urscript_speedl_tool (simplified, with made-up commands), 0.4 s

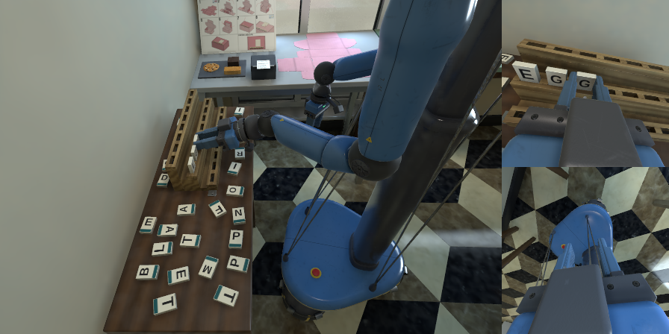R 206 685 839, -7 100 1, 67 4 74, 44. L -185 549 627, -97 26 1, 1 0 100, 31. Base. Camera 1489, -4 73 68, 100 5 0

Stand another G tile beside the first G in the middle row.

right: speedl(in_tool([0.000, 0.000, 0.000, 0.00, 0.00, 0.00]), a=5)
right: rq_move(137)
left: speedl(in_tool([-0.001, 0.000, 0.001, 0.00, 0.01, 0.00]), a=5)
left: rq_move(131)
set_base([0.000, 0.000, 0.000])
